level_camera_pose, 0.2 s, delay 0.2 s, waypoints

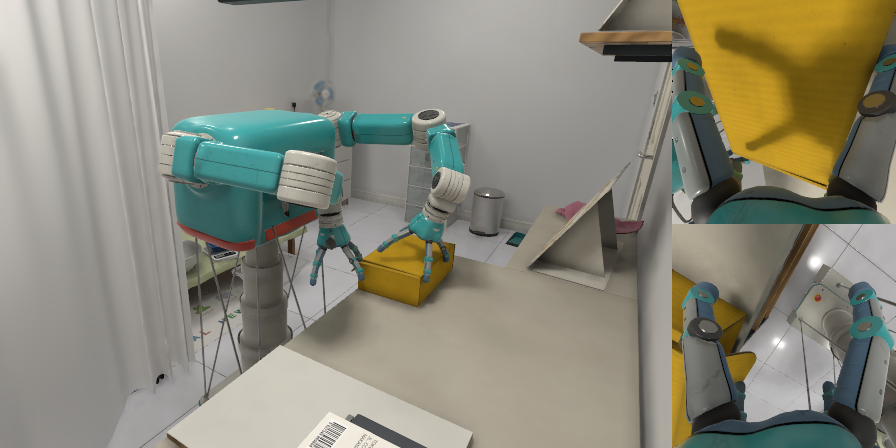R 16 494 989, 15 99 -8, -67 16 73, 126, tips 0 -83 117, 83 0 117, 0 83 117, -83 0 117. L 199 446 984, -30 93 19, 94 26 23, 126, tips 0 95 108, 93 0 110, 0 -88 113, -96 0 108. Base. Camera 1327, 1 34 94, 100 -2 0
R504623497515599492433516573126t500500500i500500500m500500500r500500500 L550612496470593519594526523126t500500500i500500500m500500500r500500500 B500500500

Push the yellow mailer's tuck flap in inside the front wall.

R508614494514599491435516574126m500501500r506500503 L551608495453583531588540526126t500500501i501500500m500499499r504500503
